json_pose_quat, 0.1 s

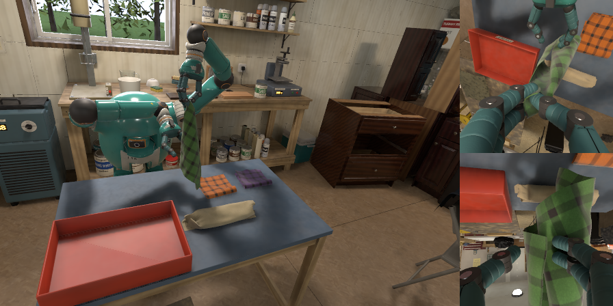R 501 115 210, 87 17 -46, -19 98 0, 39, tips 0 -29 146, 12 28 147, -12 28 147. L 524 135 418, 33 -19 -92, -18 95 -26, 0, tips 0 0 145, 12 -6 148, -12 -4 147. Base. Camera 1376 -113 689, -79 40 -46, 40 91 11
{"right": {"position": [0.501, 0.115, 0.210], "rotation": [0.517, -0.083, 0.851, 0.048], "gripper": 0.039, "thumb": [0.000, -0.029, 0.146], "index": [0.012, 0.028, 0.147], "middle": [-0.012, 0.028, 0.147]}, "left": {"position": [0.524, 0.135, 0.418], "rotation": [0.158, -0.111, 0.974, -0.116], "gripper": 0.000, "thumb": [0.000, 0.000, 0.145], "index": [0.012, -0.006, 0.148], "middle": [-0.012, -0.004, 0.147]}, "base": [0.000, 0.000, 0.000]}

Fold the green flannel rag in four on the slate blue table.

{"right": {"position": [0.508, 0.114, 0.210], "gripper": 0.040, "middle": [-0.012, 0.027, 0.147]}, "left": {"thumb": [0.000, -0.022, 0.131], "index": [0.012, 0.016, 0.137], "middle": [-0.012, 0.013, 0.137]}}
